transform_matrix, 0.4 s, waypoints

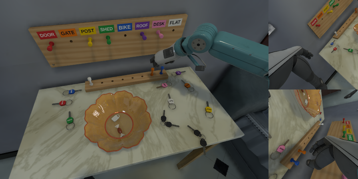R 621 -247 134, 60 -24 -76, 18 97 -17, 25, tips 15 27 124, 24 66 125, 6 66 126. L 451 400 241, -1 0 -100, -99 15 1, 96, tips 15 12 123, 21 -106 124, 4 -106 125. Base. Head -13 49. Camera 176 -17 504, 64 -14 -75, -22 -98 0
right matrix: -0.778 0.181 0.602 0.621 0.038 0.969 -0.243 -0.247 -0.628 -0.166 -0.761 0.134; gripper: 0.025; thumb: 0.015 0.027 0.124; index: 0.024 0.066 0.125; middle: 0.006 0.066 0.126
left matrix: -0.150 -0.989 -0.005 0.451 -0.989 0.150 0.005 0.400 -0.004 0.006 -1.000 0.241; gripper: 0.096; thumb: 0.015 0.012 0.123; index: 0.021 -0.106 0.124; middle: 0.004 -0.106 0.125
base: 0.000 0.000 0.000
head: -0.219 0.854

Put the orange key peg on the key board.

right matrix: -0.851 0.382 0.361 0.627 0.374 0.923 -0.095 -0.232 -0.369 0.054 -0.928 0.110; thumb: 0.015 0.026 0.125
left matrix: -0.150 -0.989 -0.006 0.451 -0.989 0.150 0.004 0.400 -0.004 0.006 -1.000 0.240
